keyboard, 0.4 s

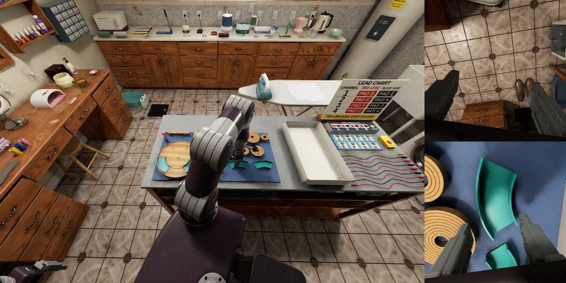R 139 783 469, -1 100 0, 6 0 -100, 63. L -509 631 -69, 0 100 0, -36 0 -93, 94. Base. Head -69 52. Camera 852, 0 79 61, 100 0 0

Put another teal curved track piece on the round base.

R> d20 f10 w1 e4
